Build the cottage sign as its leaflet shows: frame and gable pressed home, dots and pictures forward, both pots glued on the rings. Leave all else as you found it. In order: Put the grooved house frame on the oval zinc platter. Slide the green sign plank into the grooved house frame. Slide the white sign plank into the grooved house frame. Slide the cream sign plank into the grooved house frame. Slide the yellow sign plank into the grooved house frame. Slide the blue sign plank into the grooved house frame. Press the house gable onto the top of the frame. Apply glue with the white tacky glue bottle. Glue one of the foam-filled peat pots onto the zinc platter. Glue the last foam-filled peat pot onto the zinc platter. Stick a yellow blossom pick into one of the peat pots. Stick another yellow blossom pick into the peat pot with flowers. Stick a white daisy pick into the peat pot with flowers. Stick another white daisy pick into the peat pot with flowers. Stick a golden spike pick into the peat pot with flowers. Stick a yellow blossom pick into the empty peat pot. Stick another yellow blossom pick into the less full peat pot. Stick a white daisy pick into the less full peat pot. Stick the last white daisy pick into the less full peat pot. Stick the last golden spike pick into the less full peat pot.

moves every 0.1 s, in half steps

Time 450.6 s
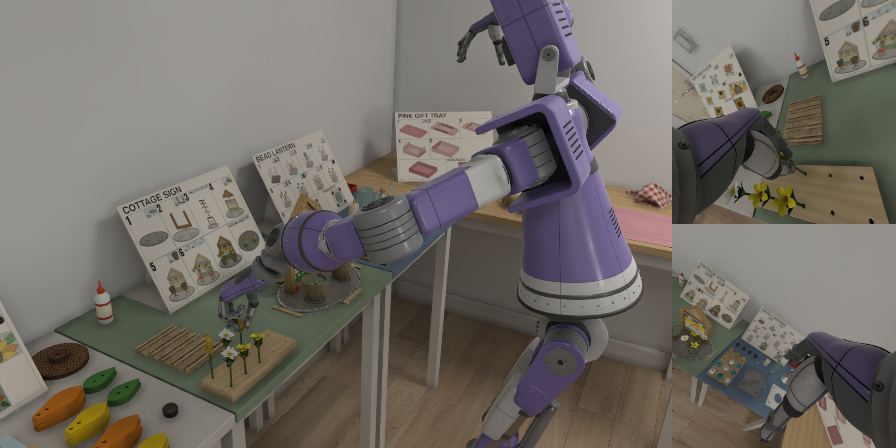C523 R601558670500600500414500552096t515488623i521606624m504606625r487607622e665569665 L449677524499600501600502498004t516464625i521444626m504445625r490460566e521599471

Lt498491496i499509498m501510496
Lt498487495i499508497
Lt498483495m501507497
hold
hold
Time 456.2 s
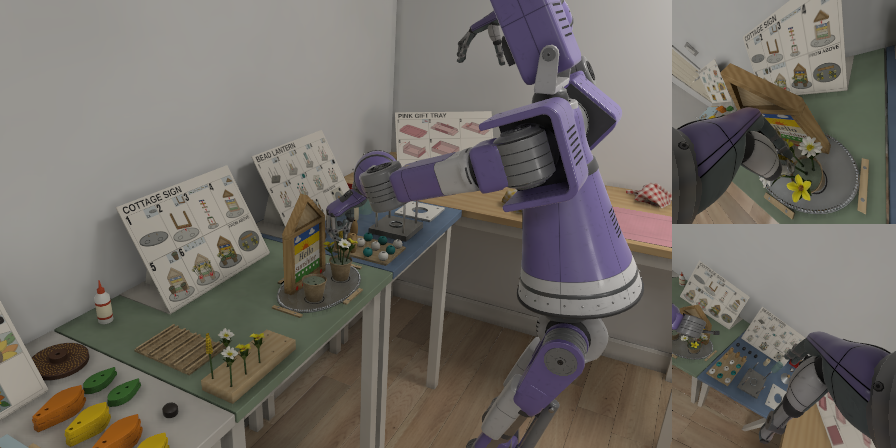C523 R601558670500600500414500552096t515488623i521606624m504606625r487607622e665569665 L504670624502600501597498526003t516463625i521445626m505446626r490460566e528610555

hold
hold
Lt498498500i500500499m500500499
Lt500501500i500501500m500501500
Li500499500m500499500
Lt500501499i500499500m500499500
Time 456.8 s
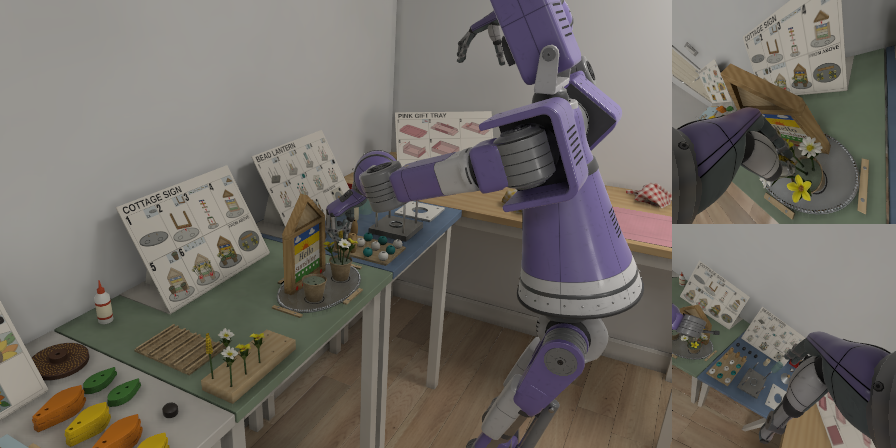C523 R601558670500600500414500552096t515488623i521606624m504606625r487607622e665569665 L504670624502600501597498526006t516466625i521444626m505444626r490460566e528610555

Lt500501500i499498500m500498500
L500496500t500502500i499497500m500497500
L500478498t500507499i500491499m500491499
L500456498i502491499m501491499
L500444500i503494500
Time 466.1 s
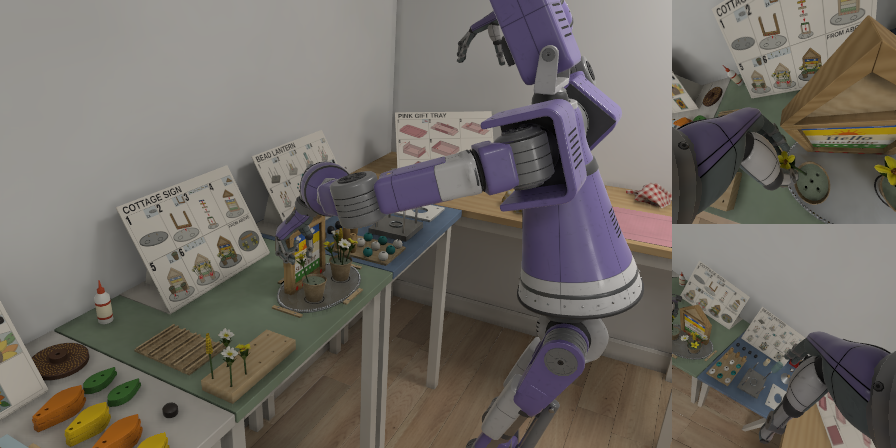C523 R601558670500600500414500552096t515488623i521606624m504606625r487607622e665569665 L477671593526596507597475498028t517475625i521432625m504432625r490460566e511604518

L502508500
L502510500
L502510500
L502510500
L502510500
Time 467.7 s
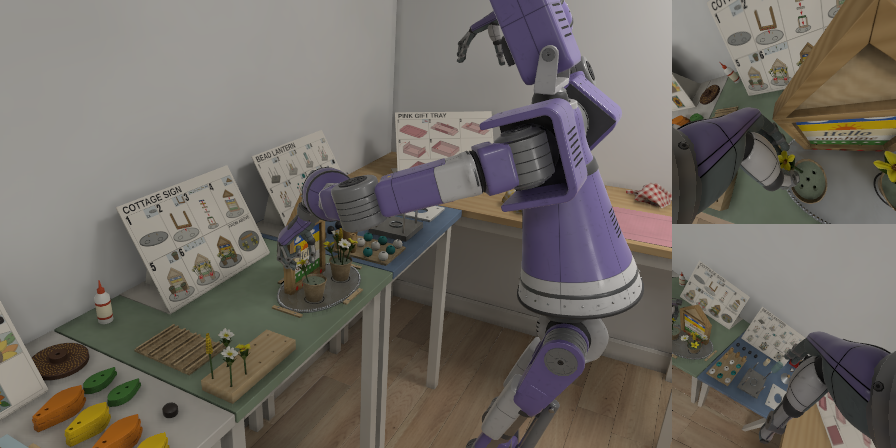C523 R601558670500600500414500552096t515488623i521606624m504606625r487607622e665569665 L478674594525596507597475498035t517478625i521429625m504429625r490460566e512606518

L486462483500506504500i502496500e490474477
L481464456503518508500t498502500i502497500m502497500e490472443
L478478426503530512500e496480408
L476484404503540514500e504482385
L473488394504544516500e513480378
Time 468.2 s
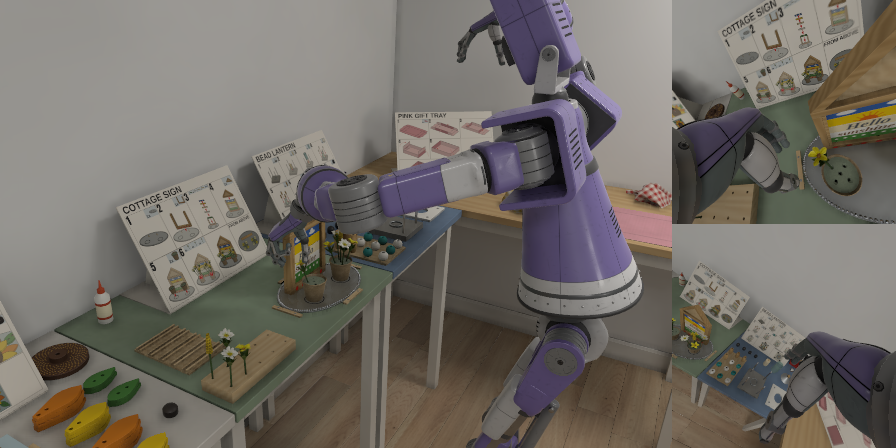C523 R601558670500600500414500552096t515488623i521606624m504606625r487607622e665569665 L473667579518598504596484477043t515482625i523425625m506424625r490460566e510600500

L473490394504546518500i501500500e524478385
L473492396502546516500
L473496394500546516500
L473502394500546516500
L473504396497546514500
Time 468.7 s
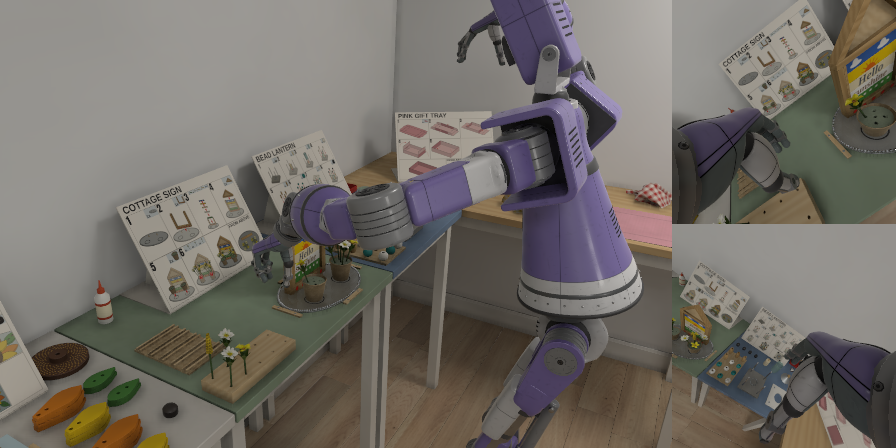C523 R601558670500600500414500552096t515488623i521606624m504606625r487607622e665569665 L465665550502600501579499438043t515482625i524425626m506424625r490460566e519594472

L473512394495546515500
L476518402495544515500
L476522408493542513500
L477524414491540513500
L477528414491540513500
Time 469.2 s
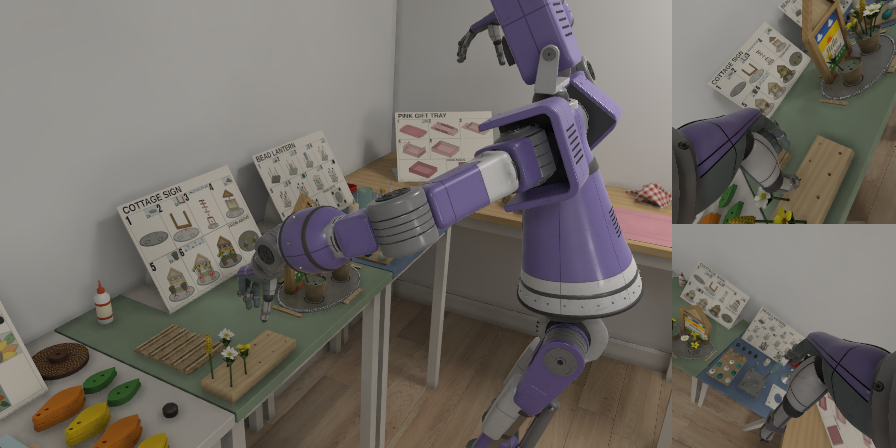C523 R601558670500600500414500552096t515488623i521606624m504606625r487607622e665569665 L458670523489599497548503412043t515482625i524425626m506424625r490460566e526593462

L479530418491538513500
L482528427493534511500
L487520451495526507500
L493510475496514504500
hold
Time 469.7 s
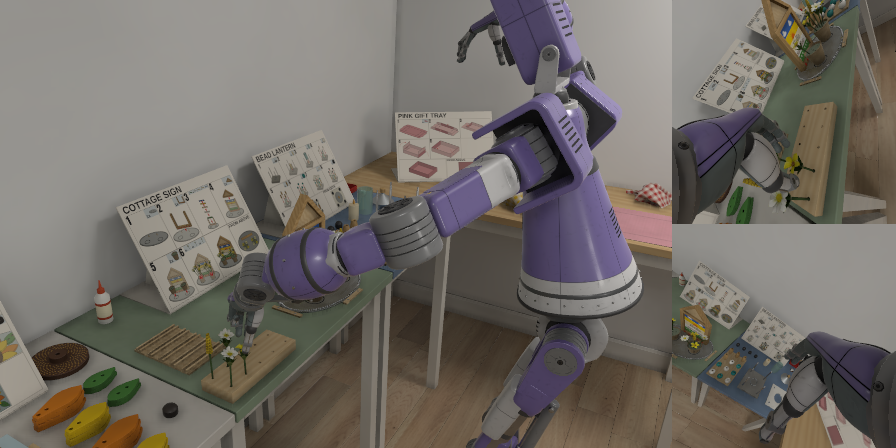C523 R601557670500600500414500552096t515488623i521606624m504606625r487607622e665569665 L453676507480598496524501403043t515482625i524425626m506424625r490460566e527596461

hold
hold
L500520500
L500536498500502498500
L500528500
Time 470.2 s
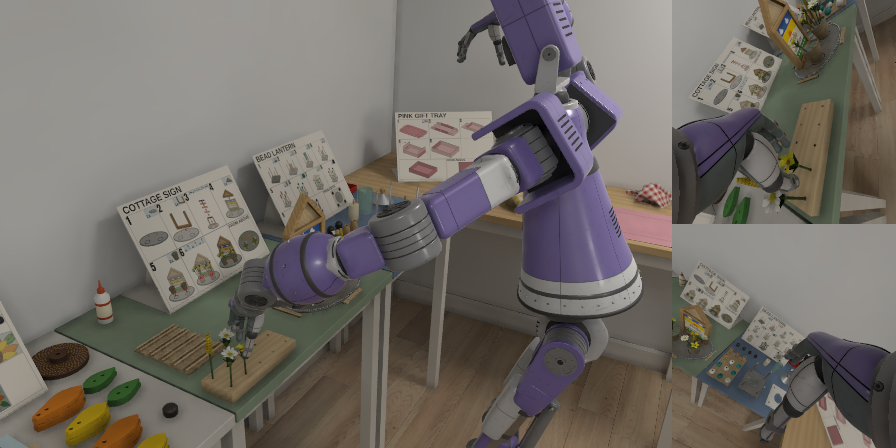C523 R601558670500600500414500552096t515488623i521606624m504606625r487607622e665569665 L454680507480598496523500403043t515482625i524425626m506424625r490460566e527599463

hold
hold
hold
Lt501492500i497508500m498508500
hold
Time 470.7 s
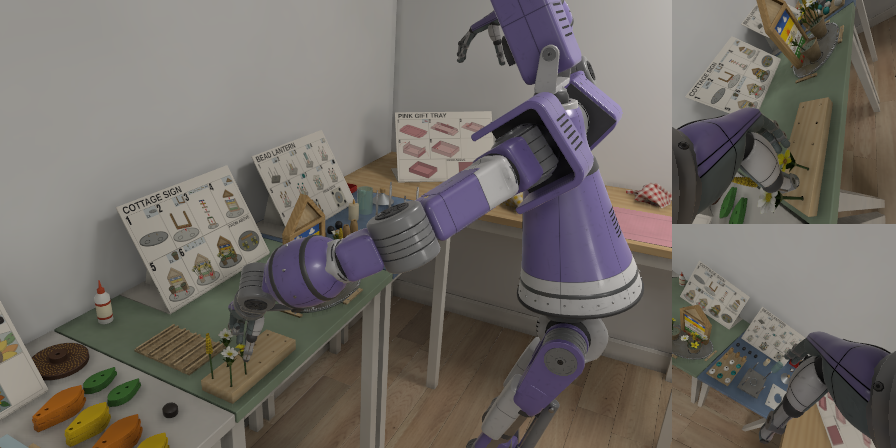C523 R601557670500600500414500552096t515488623i521606624m504606625r487607622e665569665 L454681507481598496523500403039t515480625i523426626m506426626r490460566e527599463

hold
Lt500497500m499503500
Lt500494499i500503500m499504499
Lt501492498i499504499m499506498
Lt501490497i499505499m500506498
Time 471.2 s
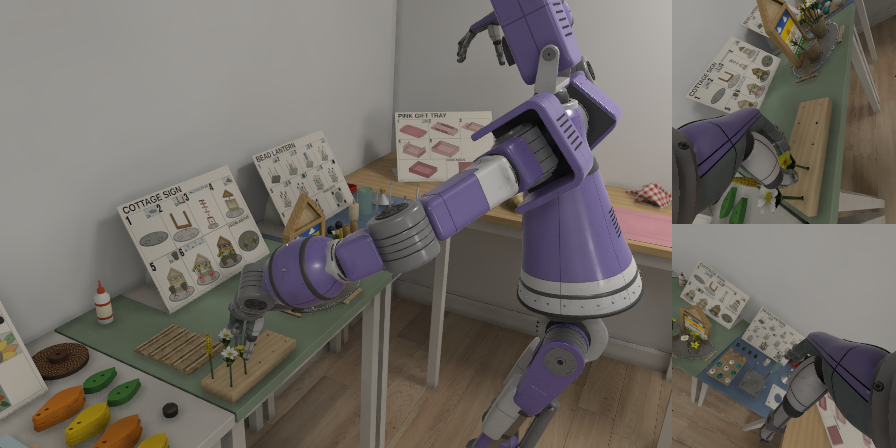C523 R601558670500600500414500552096t515488623i521606624m504606625r487607622e665569665 L453681507481598496523500403029t516476625i521432626m503432626r490460566e526599463

Lt501489496i499505498m501507497
Lt500488496i500505498m502507497
Lt499487496i501505498
hold
hold
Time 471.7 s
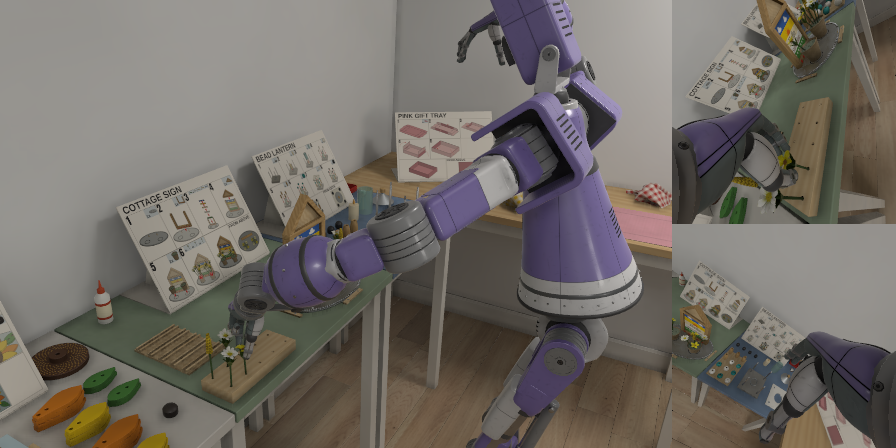C523 R601558670500600500414500552096t515488623i521606624m504606625r487607622e665569665 L453681507480598496523500403028t517475624i521433625m505432625r490460566e526599463

L500482500
L502462502
L510452517500500502500
L518452536498498504500
L528450559498498504500
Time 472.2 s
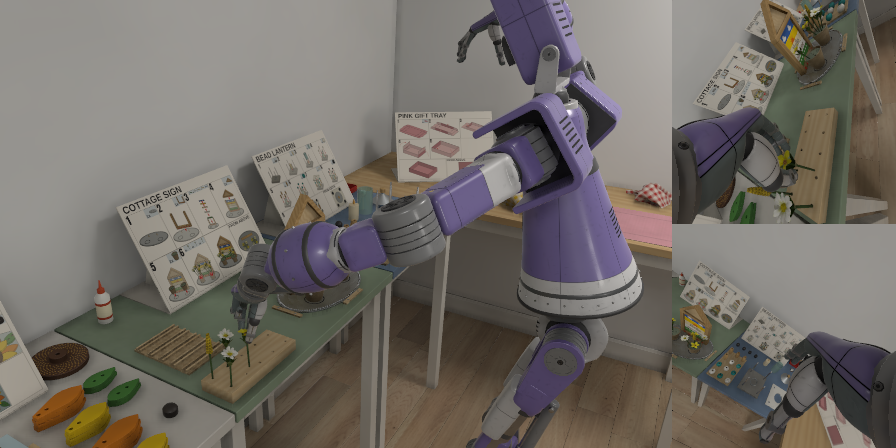C523 R601557670500600500414500552096t515488623i521606624m504606625r487607622e665569665 L455672511479598495523500403028t516475624i522433625m505432625r490460566e528594459

L538446576499500506500
L541448582499500506500
L543452588499500506500
L546462590499500506500
L546470596499500508500
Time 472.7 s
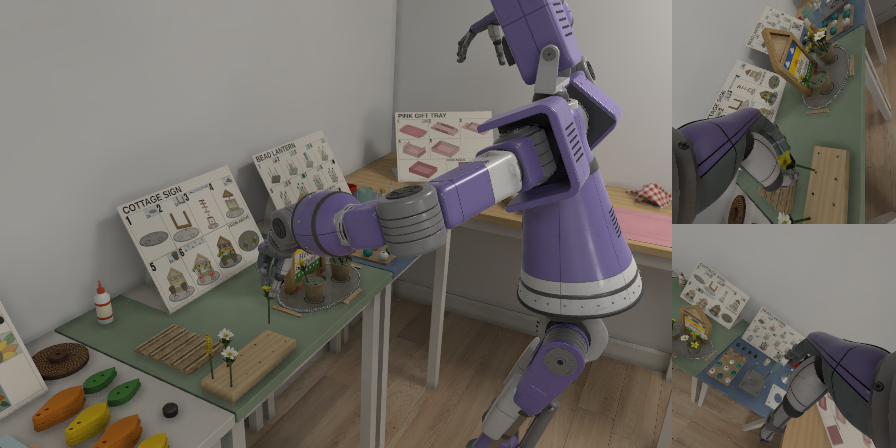C523 R601558670500600500414500552096t515488623i521606624m504606625r487607622e665569665 L466659533473596493523500403028t516475624i522433625m505432625r490460566e528590459

L546478598499498508500e475506529
L546486594499498506500e470510539
L548496597499500506500e467520550
L548502597499500508500e468528558
L550512597499500508500e467534568
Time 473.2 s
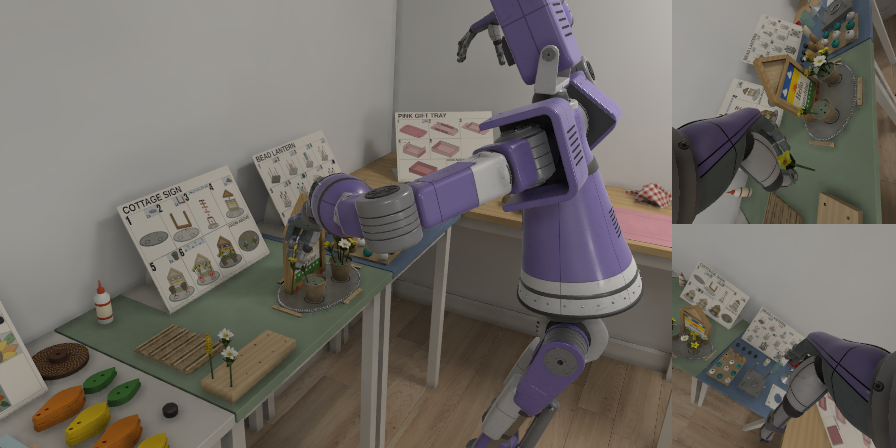C523 R601557670500600500414500552096t515488623i521606624m504606625r487607622e665569665 L479656560466594491524500403028t516475624i522433625m505432625r490460566e520595470

L548516597499500508500e468538576
L548520595499500508500e473540583
L548522595499498508500e477542589
L546526594499498508500
L545530588499500506500
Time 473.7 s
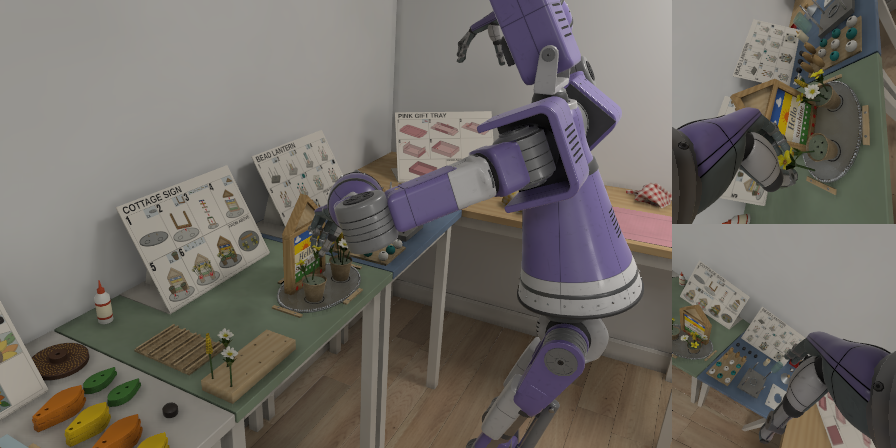C523 R601558670500600500414500552096t515488623i521606624m504606625r487607622e665569665 L492661586459591490525500403028t516475624i522433625m505432625r490460566e513606493

L538524574499500506500
L528520553498500504500
L515510529
hold
hold
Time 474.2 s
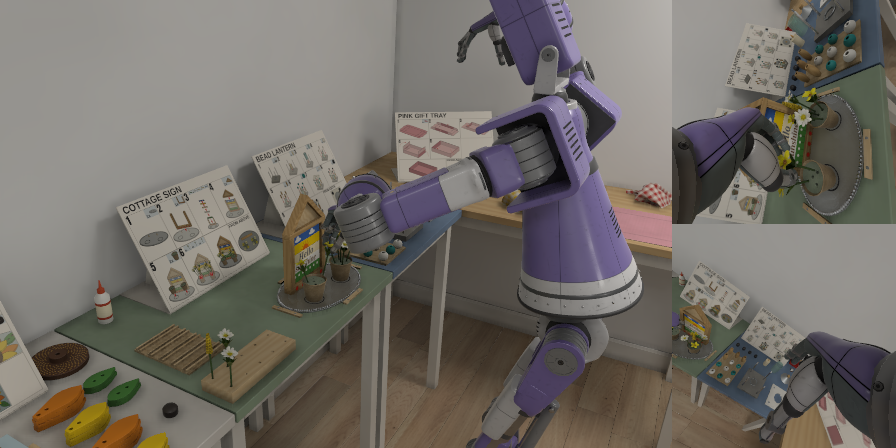C523 R601557670500600500414500552096t515488623i521606624m504606625r487607622e665569665 L498665598457589489525500403028t516475624i522433625m505432625r490460566e513612506

hold
L500500500500500502500
hold
hold
L500502500
